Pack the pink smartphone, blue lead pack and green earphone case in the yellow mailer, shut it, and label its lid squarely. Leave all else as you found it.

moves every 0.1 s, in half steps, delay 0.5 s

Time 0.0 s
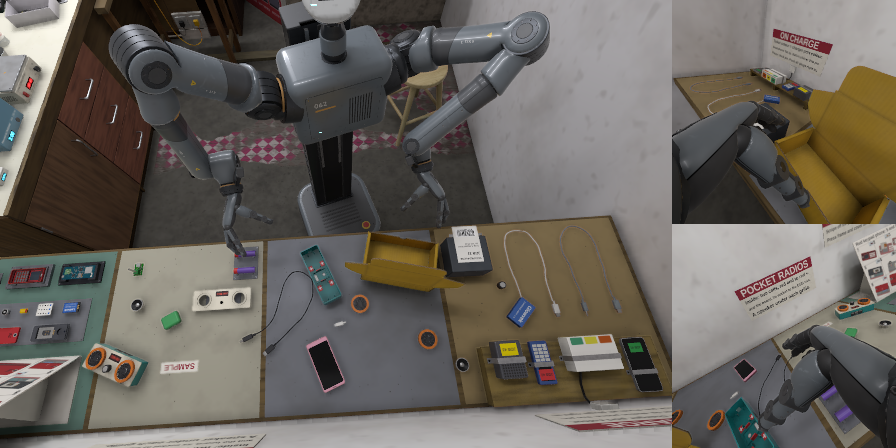C568 R433715328567556452440504420096t517487622i529606624m506607625r482607621e409604375 L559731350466567435411499545096t517513622i529394624m506393625r482393621e606636420

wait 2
L506498499501500498500
L515496496502500494500
L525494495504500488500
L533490494506500485500
L542486492507498483500e496478519
L547482491506498480500e495476521
L551478489509498477500e497478529
L556474490510498478500e498480535
L559470492512498479500e499480540
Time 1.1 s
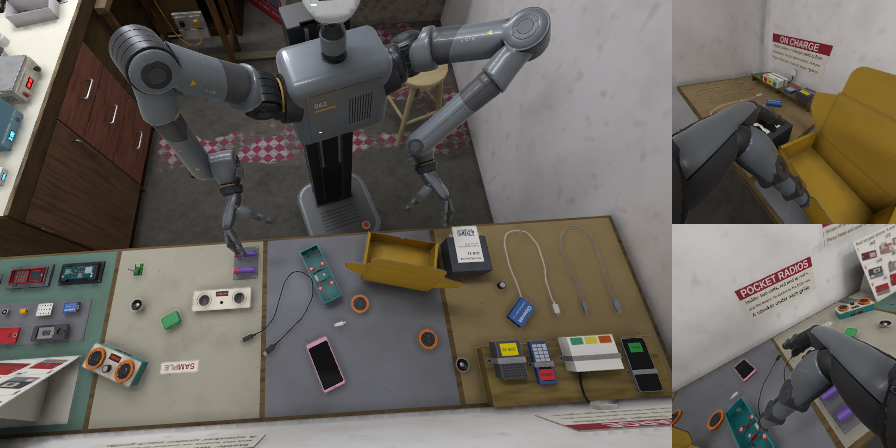C568 R433715328567556452440504420096t517487622i529606624m506607625r482607621e409604375 L563730349470571436411503546096t517513622i529394624m506393625r482393621e606635422

L559466492512498479500e499482543
L554462491512498482500e500488546
L550458491512500486500e502492550
L543456491511502488500e503496548
L534454489511506491500e504502547
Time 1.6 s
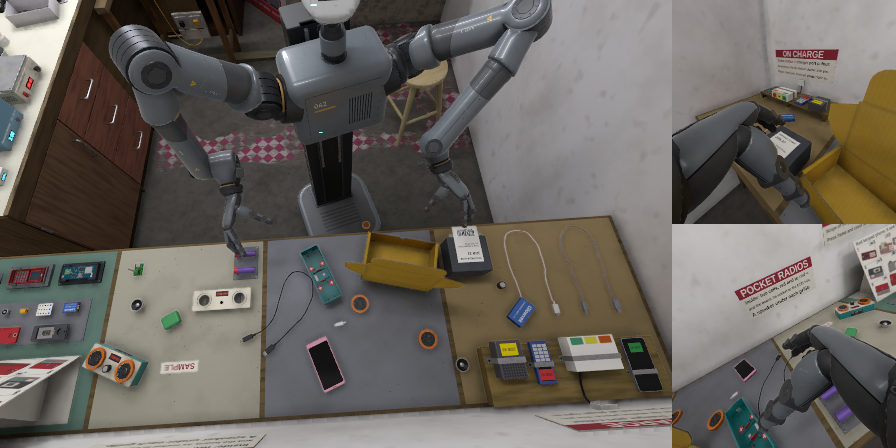C568 R433715328567556452440504420096t517487622i529606624m506607625r482607621e409604375 L578724347485580442412516545096t517513622i529394624m506393625r482393621e605629430

L525454488509508494500e507508546
L517452485507510497500e508512542
L509452484504514501500e509518540
L500450483502518501500e511522534
L492450480500520500500e512524528
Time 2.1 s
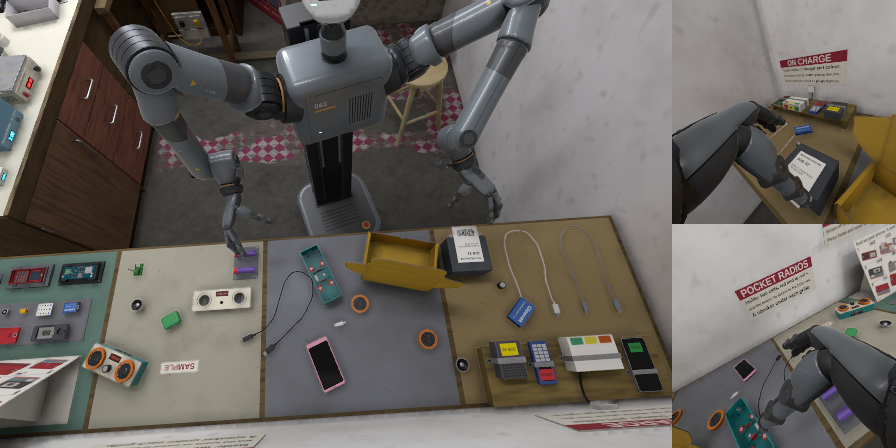C568 R434715328567556452440504420096t517487622i529606624m506607625r482607621e409604375 L592714345497588452415523548096t517513622i529394623m506393625r482393621e606626443

L486448478499522502500e512526521
L480450476496524502500e513528516
L477450477494524501500e513526509
L476452479494524501500e512524504
L476454479492522502500e512520501
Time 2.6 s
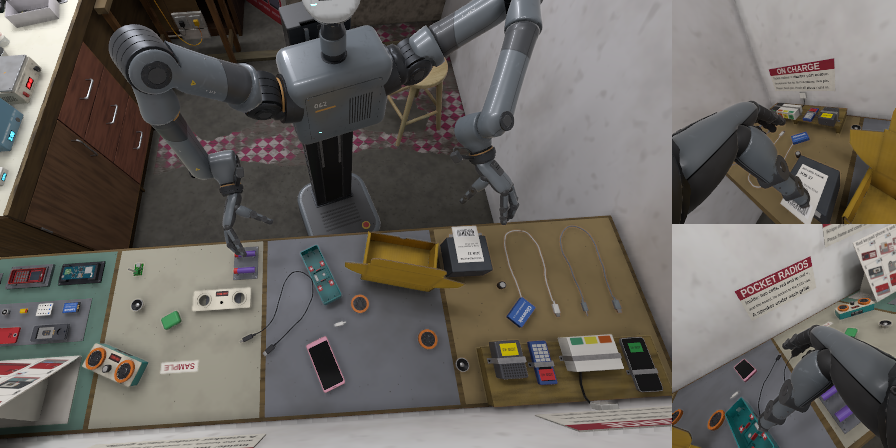C568 R434715328567556452440504420096t517487622i529606624m506607625r482607621e409604375 L595700341492590456422522559096t517513622i529394623m506393625r482393621e608630454

L476458481490520500500e510518500
L479462485493518500500
L480468486494516498500
L484474489494512498500
L488478492496510499500
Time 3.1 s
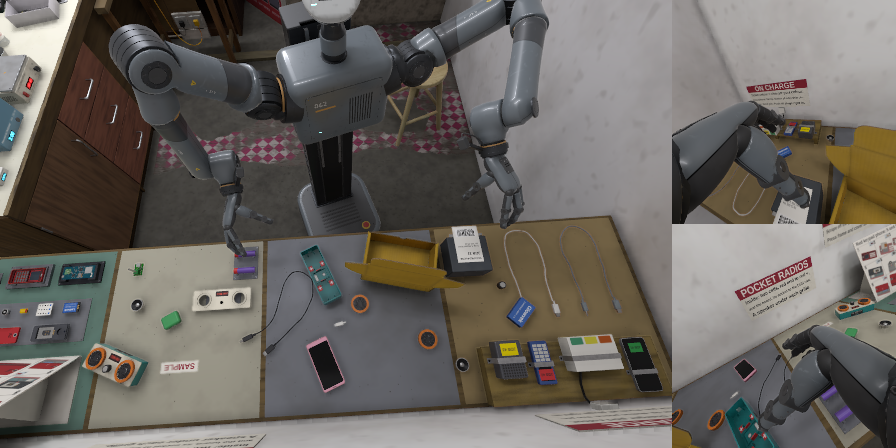C568 R434715328567556452440504420096t517487622i529606624m506607625r482607621e409604375 L589686335481588456437524574096t517513622i529394623m506393625r482393621e611637458

L492486497497506501500
L496494499
hold
hold
hold
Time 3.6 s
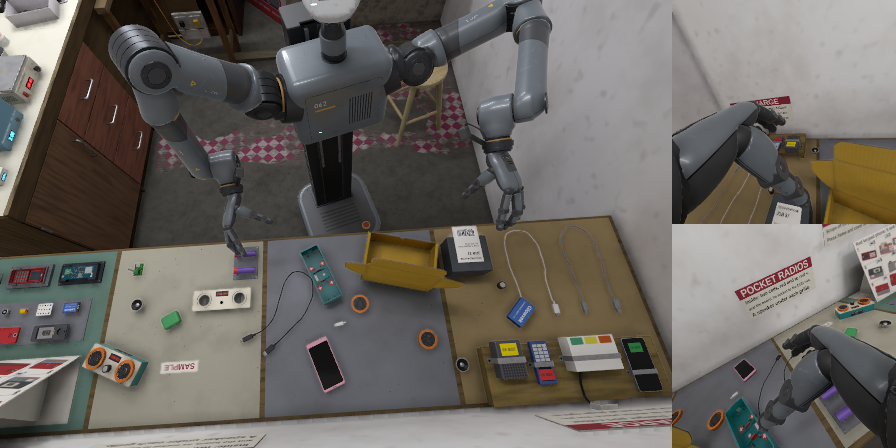C568 R434715328567556452440504420096t517487622i529606624m506607625r482607621e409604375 L584677331475585453448529581096t517513622i529394623m506393625r482393621e613641457

R497500501
R490500500502502501500
R474500502502506504500e525492488
R456498501504510508500e543488476
R441496501505512511500e556486468
R431492501506512512500e568490457
R424488501507514515500e584498449
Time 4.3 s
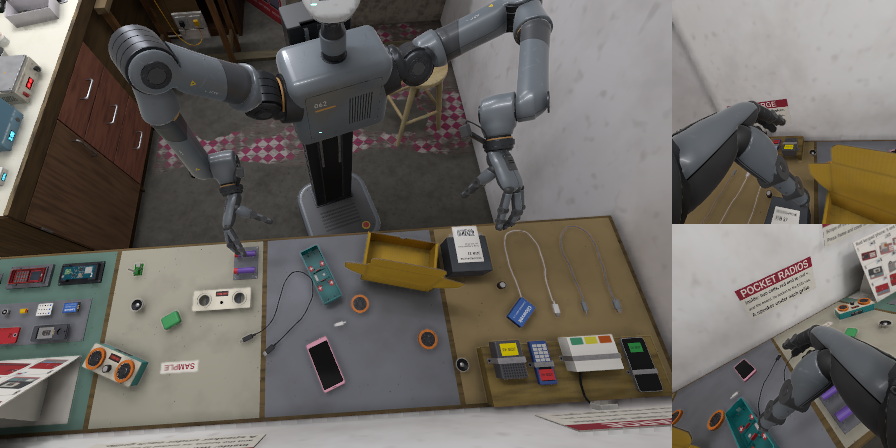C568 R433715328567556452440504420096t517487622i529606624m506607625r482607621e409604375 L583676331474584453450530581096t517513622i529394623m506393625r482393621e614642457

R423480498506514516500e596506442
R431474494508510517500e604520438
R445472489509506516500e609536434
R459474482507502515500e609552437
R474476477508500513500e607568443
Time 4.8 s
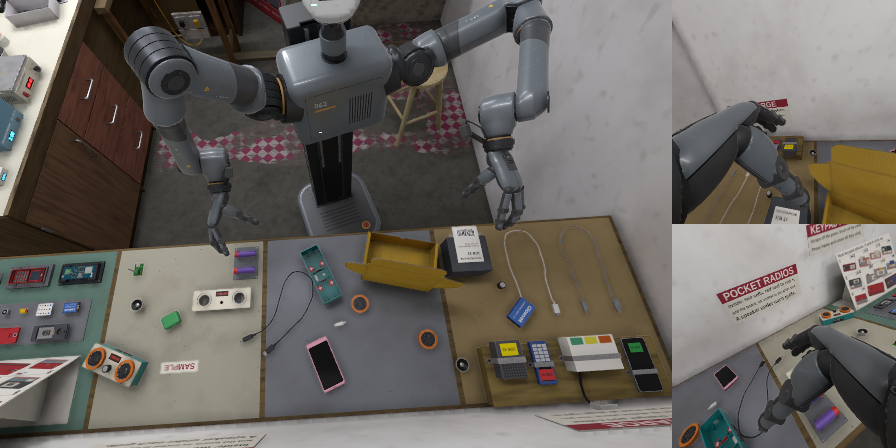C568 R420714328559563449433502426096t517487622i529606623m506607625r482607621e421602368 L583676331474584453450530581096t517513622i529394623m506393625r482393621e614642457

R488482475509496508500e604574448
R502490472510494507500e589582459
R511500474509492504500e579582470
R518506478511492502500e564576481
R519510484510494500500e554566489
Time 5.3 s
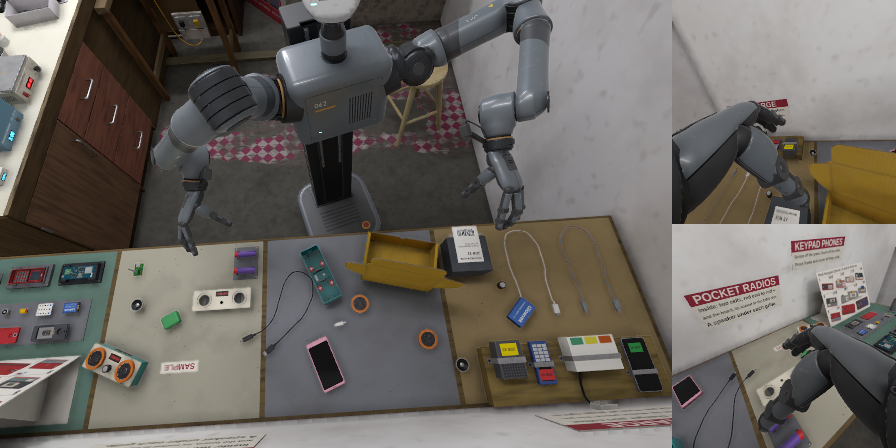C568 R403708325544574450428496431096t517487622i529606623m506607625r482607621e450609352 L583676331474584453450530581096t517513622i529394623m506393625r482393621e614642457

R516510487508494498500e537552492
R513508492506496499500e524536497
R507504497e514516500
hold
R499500502
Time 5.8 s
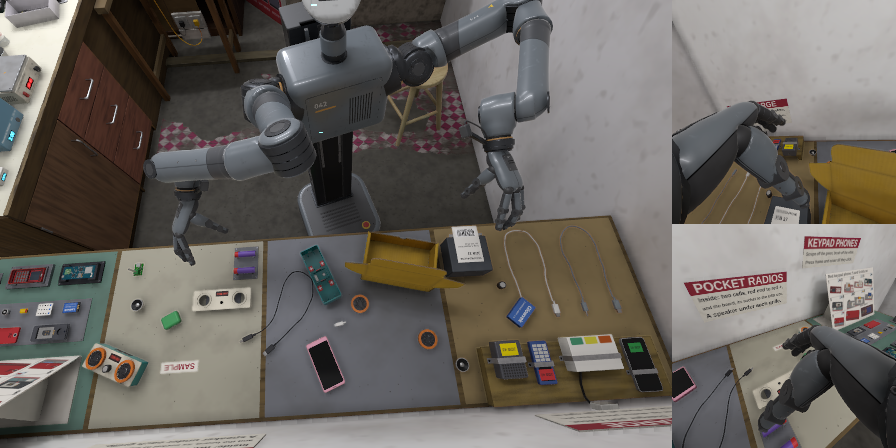C568 R404706319543581460432499426096t517487622i529606623m506607625r482607621e473631343 L583676331474585453450530581096t517513622i529394623m506393625r482393621e614642457

hold
hold
R498500499
R495498497499500502500
R487492494494504501500e499512494
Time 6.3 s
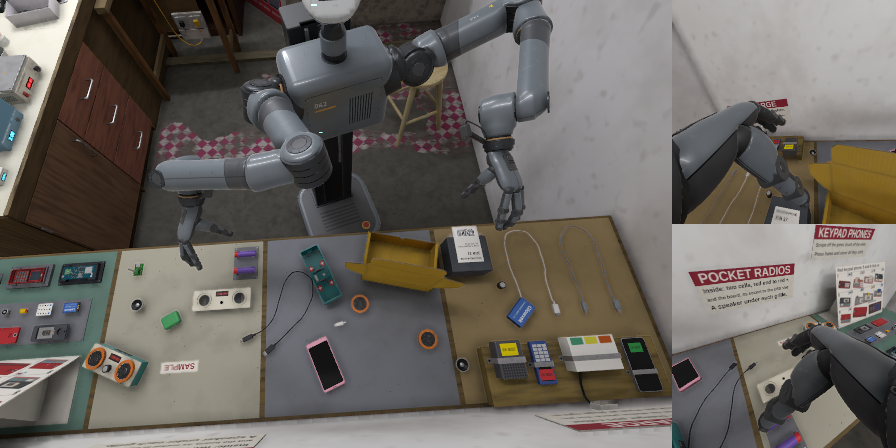C568 R407708317544583465434503425096t517487622i529606623m506607625r482607621e480639342 L583676331474584453450530581096t517513622i529394623m506393625r482393621e614642457

R478486490490508500500e495522489
R470480484486510503500e494526488
R460474480482512505500e489538485
R454466475478512504500e486548481
R450456473474510506500e485554480
R449446472470508508500e482562480
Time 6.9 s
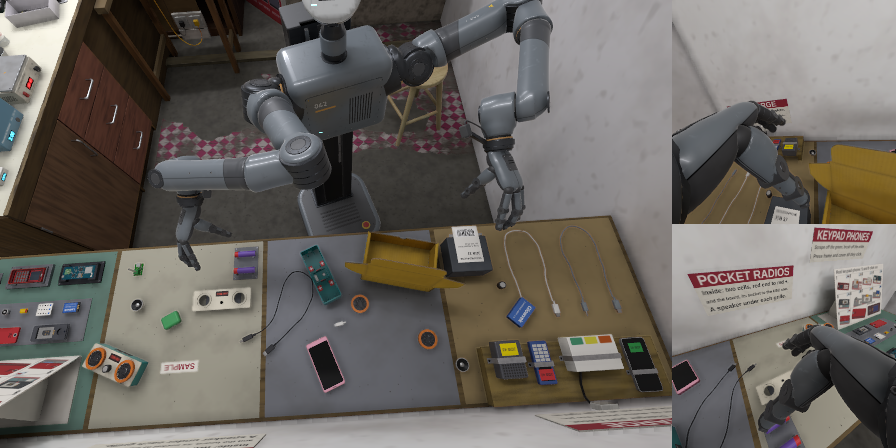C568 R406707316543582463433501425096t517487622i529606623m506607625r482607621e479640342 L583676331474584453450530581096t517513622i529394623m506393625r482393621e614642457

R453438470469504510500e478568482
R460430470469498513500e475578483
R466426469470494516500e472586488
R471424468475492519500e466586493
R475426466482490522500e460594499
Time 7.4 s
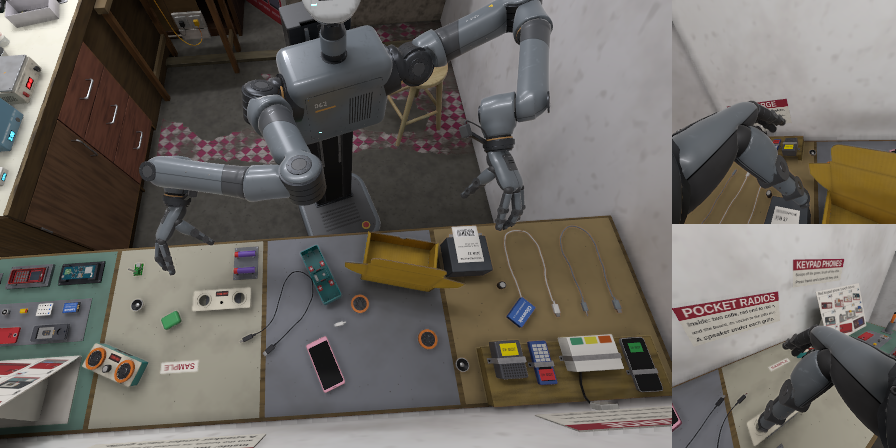C568 R395698309536575445427486433096t517487622i529606623m506607625r482607621e476651337 L583676331474584453450530581096t517513622i529394623m506393625r482393621e614642457

R479430464487490525500e451596505
R486436457494490527500e446594511
R503448446500488529500e442594521
R523462438505484525500e439594529
R537478436508482520500e433588537
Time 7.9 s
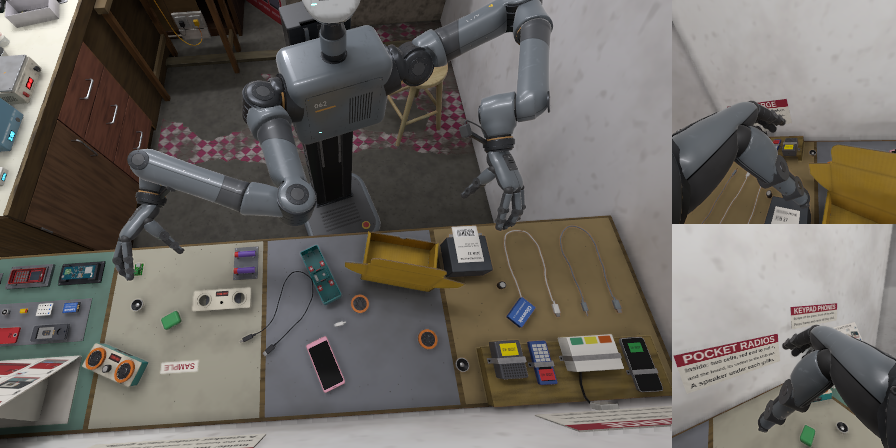C568 R384679300529562427432460438096t517487622i529606623m506607625r482607621e469672333 L583676331474584453450530581096t517513622i529394623m506393625r482393621e614642457

R541490441511484515500e423582544
R538500451515488510500e413572549
R537508460518494505500e402560554
R537516464520500502500e396546560
R539524468523506499500e393530564
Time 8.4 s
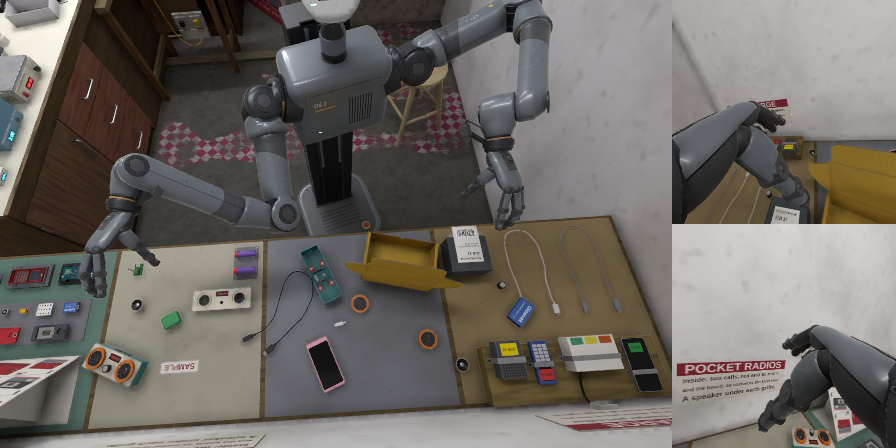C568 R383664287523567429452444432096t517487622i529606623m506607625r482607621e453697337 L583676331474584453450530581096t517513622i529394623m506393625r482393621e614642457

R537536474524512497500e393514564 L500500500
R534548479525518495500e398502563
R529562483524520497500e408490560
R522572489524520497500e419480558
R518582495524520500500e428476552
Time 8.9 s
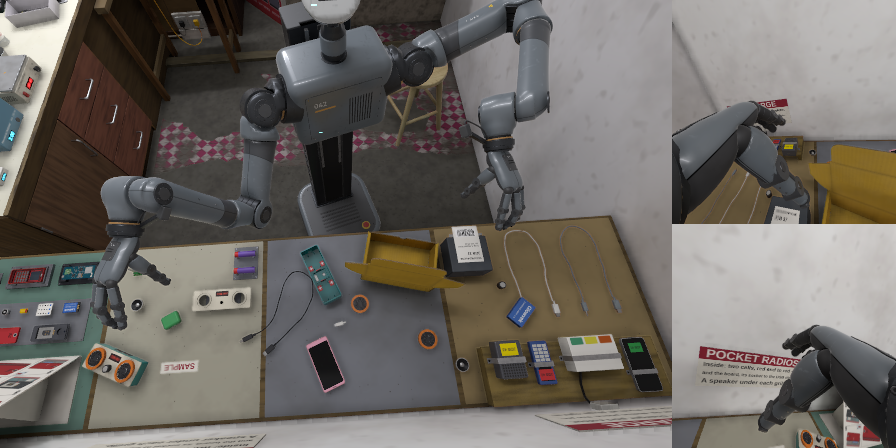C568 R394665275521580444463453420096t517487622i529606623m506607625r482607621e428715350 L583676331474584453450530581096t517513622i529394623m506393625r482393621e614642457

R512586501522522500500e438472547
R504586505520520499500e449472543
R499578509519518501500e457472534
R496570512515516503500e466476528
R496558512512514504500e474480523
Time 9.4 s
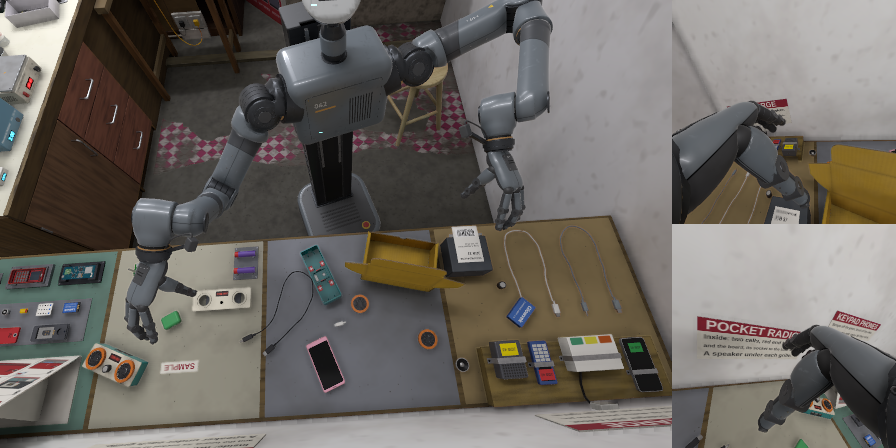C568 R402681271515591461449474418096t517487622i529606623m506607625r482607621e401714365 L583676331474584453450530581096t517513622i529394623m506393625r482393621e614642457

R495544511509510501500e481482516
R496530509507506500500e488488511
R498514503e494494505
R500504500
R500500500500500500500
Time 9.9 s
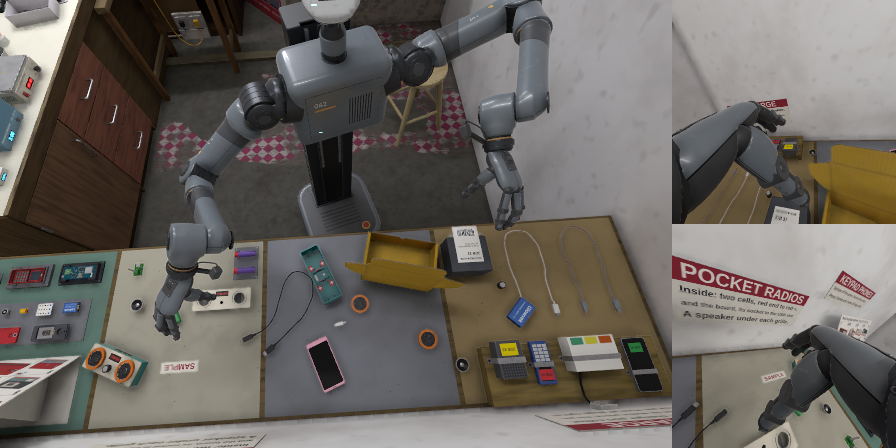C568 R403703273507597477434487426096t517487622i529606623m506607625r482607621e388707376 L583676331474584453450530581096t517513622i529394623m506393625r482393621e614642457

hold
hold
hold
R506496499e497494498
R517492497501500498500e493482493
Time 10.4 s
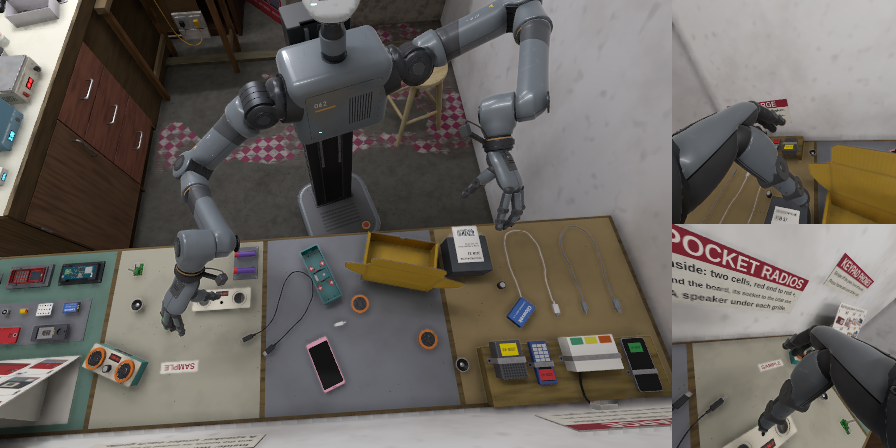C568 R402710275505598481431490429096t517487622i529606623m506607625r482607621e385704378 L583676331474584453450530581096t517513622i529394623m506393625r482393621e614642457

R529488496501500496500e487466487
R539484496502502494500e482450483
R543482498505504493500e480436479
R542484502509508494500e480424479
R536488511512512494500e483410479
R525490520512518496500e485402487
R511494530514524497500e489400495
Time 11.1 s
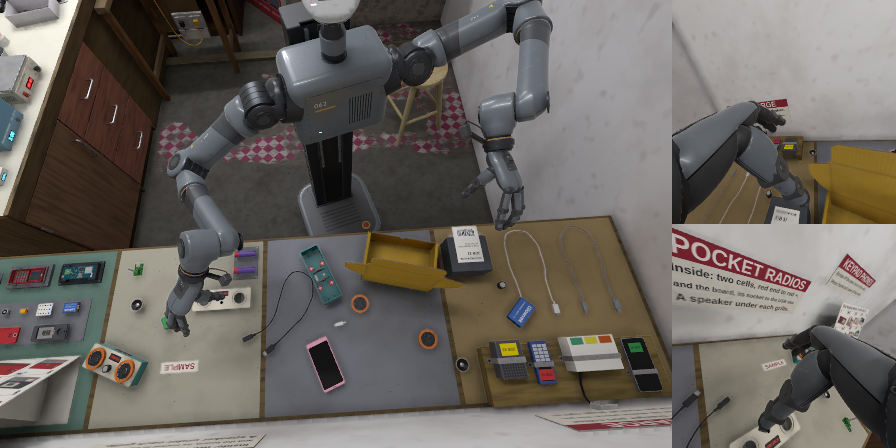C568 R406709274507598482430491429096t517487622i529606623m506607625r482607621e383700377 L583676331474584453450530581096t517513622i529394623m506393625r482393621e614642457

R495494535514530500500e494394501
R479494541513536502500e499396509
R467492545511540505500e505402513
R458490547508542506500e509412518
R454486546507542507500e512420521
